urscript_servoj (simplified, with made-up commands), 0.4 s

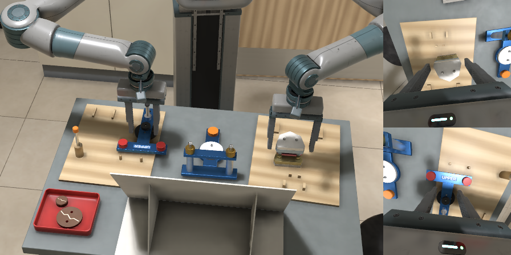R joints 76 51 -89 124 -102 87 -97, 488 -244 61, 0 0 -100, -18 -98 0, 60. L joints 87 35 -97 102 -95 82 -122, 604 160 82, 0 0 -100, -17 -99 0, 103. Torso joints 750. Base. Camera 1819 -236 1342, -72 7 -69, 8 100 1
right: servoj([1.3338, 0.8985, -1.5503, 2.1658, -1.7888, 1.5193, -1.6925])
right: rq_move(135)
left: servoj([1.5167, 0.6035, -1.6876, 1.7722, -1.6503, 1.4330, -2.1355])
left: rq_move(49)
set_torso([0.750])
set_base([0.000, 0.000, 0.0000])

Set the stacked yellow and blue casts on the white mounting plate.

right: servoj([1.3354, 0.8992, -1.5495, 2.1671, -1.7871, 1.5204, -1.6920])
left: servoj([1.4355, 0.5867, -1.7241, 1.7315, -1.7268, 1.3635, -2.1425])
set_base([0.000, 0.000, 0.0001])
